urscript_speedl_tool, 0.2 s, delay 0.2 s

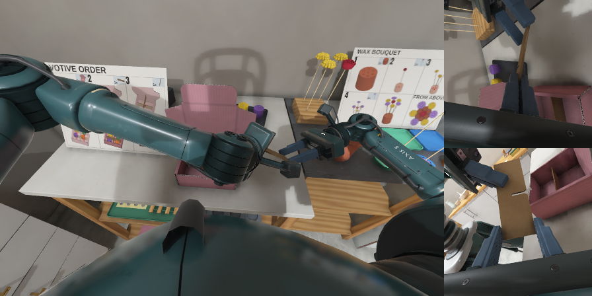R 182 371 291, -93 26 -28, -13 46 88, 47. L 99 329 283, 43 64 63, -45 76 -47, 2. Base. Head -9 49. Camera 510, 0 76 65, 100 0 0

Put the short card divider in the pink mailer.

speedl(in_tool([0.000, 0.000, 0.000, 0.00, 0.00, 0.00]), a=5) # right
rq_move(107) # right
speedl(in_tool([0.000, 0.000, 0.000, 0.00, 0.00, 0.00]), a=5) # left
rq_move(254) # left
set_base([0.000, 0.000, 0.00])
set_head([0.00, 0.00])
